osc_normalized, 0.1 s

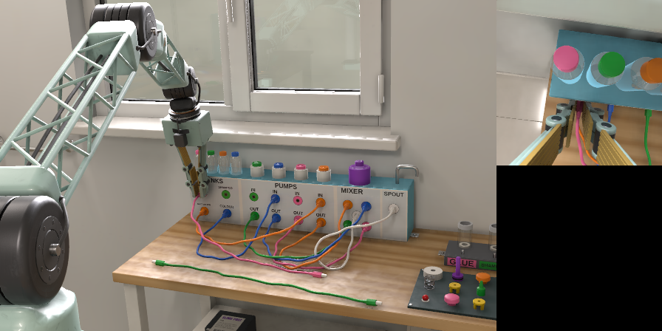R 1107 275 114, 18 -1 -98, -1 -100 0, 13. Camera -576 -621 761, 88 38 -29, 38 -92 -6

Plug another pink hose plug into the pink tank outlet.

[-0.001, 0.001, 0.005, 0.004, 0.005, 0.002, 0.74]
